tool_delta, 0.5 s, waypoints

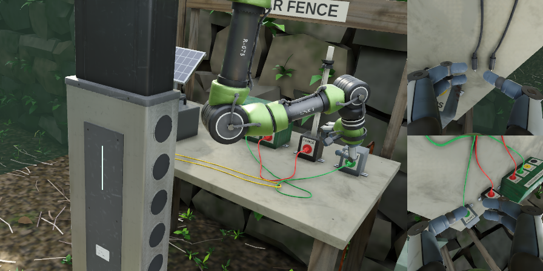R 433 408 1083, -5 74 68, -59 -57 57, 25, tips 0 -21 129, 12 20 131, -12 21 131. L -222 507 1715, 2 100 9, -98 0 19, 25, tips 0 22 129, 12 -21 131, -12 -21 131. Base. Camera 552, 3 35 94, 100 -9 0

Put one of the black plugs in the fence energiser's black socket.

R500500500500500500501t500500500i500500500m500501501 L506494549499500486501t500500500i500500500m500500500 B500500500
